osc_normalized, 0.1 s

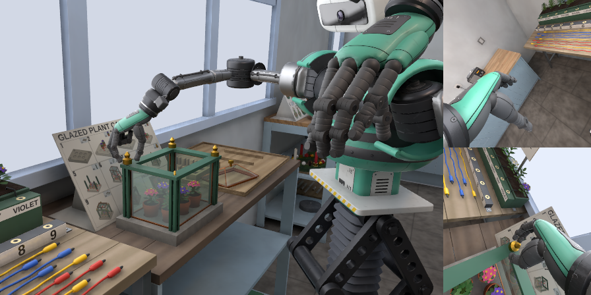R 570 -225 214, -1 -2 -100, 100 4 -1, 32, tips 14 24 124, 23 70 125, 6 71 126, -10 41 62, -22 40 56. L 299 484 450, 0 1 -100, -91 -42 0, 96, tips 15 12 123, 21 -106 124, 4 -106 125, -13 -107 122, -28 -104 102. Base. Camera 528 887 550, -19 -95 -26, -98 18 5

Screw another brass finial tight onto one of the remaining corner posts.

[0.002, -0.002, 0.000, 0.003, 0.003, 0.259, 0.34, 0.000, 0.000, 0.000, 0.000, 0.000, 0.000, 0.000, 0.000, 0.000, 0.000, -0.001, 0.007, 0.004, -0.002, 0.007, 0.000, 0.000, 0.000, 0.000, 0.000, 0.000, -1.00, 0.000, 0.000, 0.000, 0.000, 0.000, 0.000, 0.000, 0.000, 0.000, 0.000, 0.000, 0.000, 0.000, 0.000, 0.000, 0.000, 0.000, 0.000]
